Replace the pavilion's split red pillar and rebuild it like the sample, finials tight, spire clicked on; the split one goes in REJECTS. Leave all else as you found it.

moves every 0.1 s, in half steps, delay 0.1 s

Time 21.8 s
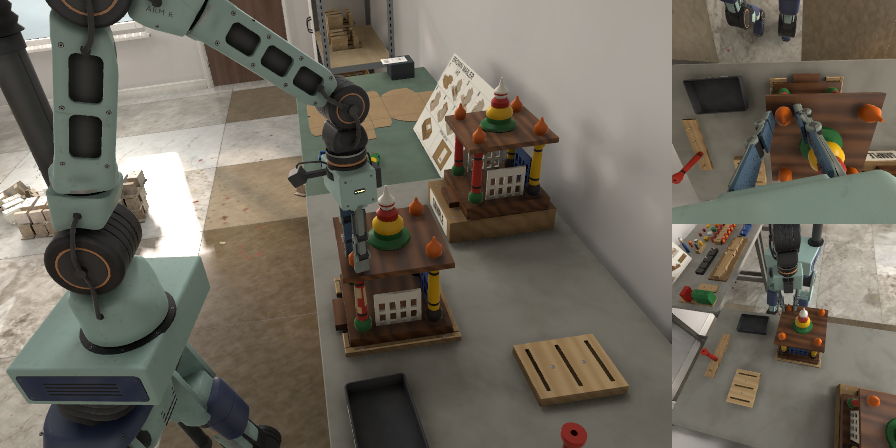C534 R493638430500600500476500597036e428515402

R500498500500620500500
R500498500500618500500
R500500500500618500500
R500500500500618500500
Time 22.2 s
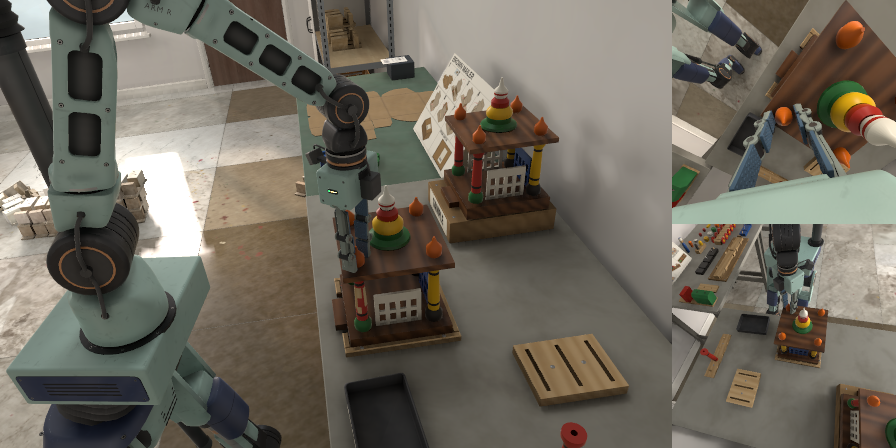C534 R493638430500600500561500579036e427515404

R500500500500618500500
R500500500500618500500
R500500500500620500500
R500500500500618500500
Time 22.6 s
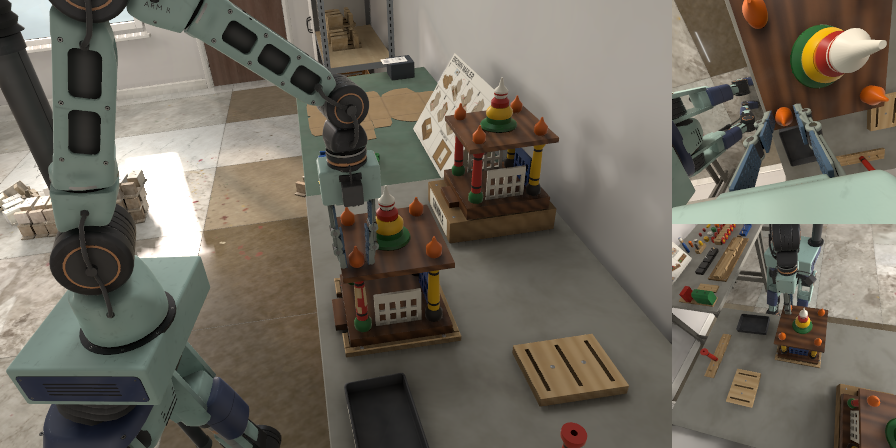C534 R493638430499600500600501501036e427515406

R500500500500618500500
R500500500500610500487
R500500500500564500500
R500500500500510500500
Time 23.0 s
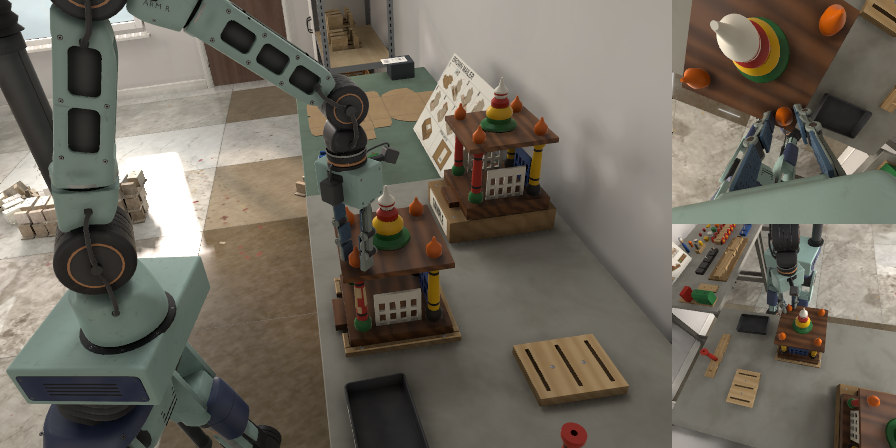C534 R493638430500600500566501425036e426515408

R500500500500450500500
R500500500500404500500
R500500500500384498500
R500500500500380498494
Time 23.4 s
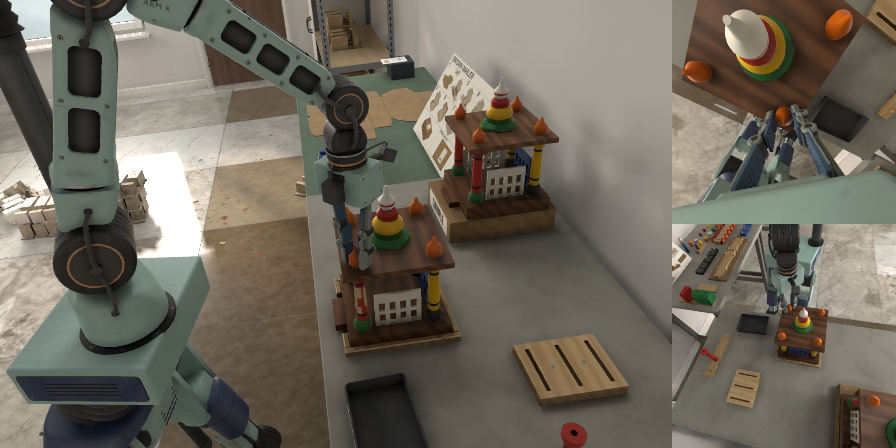C534 R493638430499600500584501445027e426515407

R500500500500380500500
R500500500500382500500
R500500500500382500500
R500500500500382500500
